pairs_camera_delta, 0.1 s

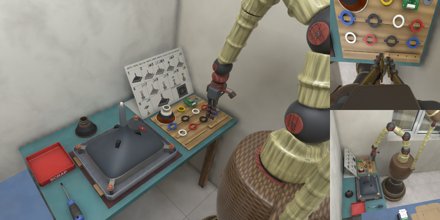R 237 22 1160, -4 77 64, 66 -46 60, 8. Base. Camera 834, 5 -77 -63

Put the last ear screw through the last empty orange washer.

position x=-44 y=+17 z=-36 rotation rx=+0.4 ry=-12.2 rz=-9.5 grip=-8 | base forward=+0 left=+0 turn_left=+0.0
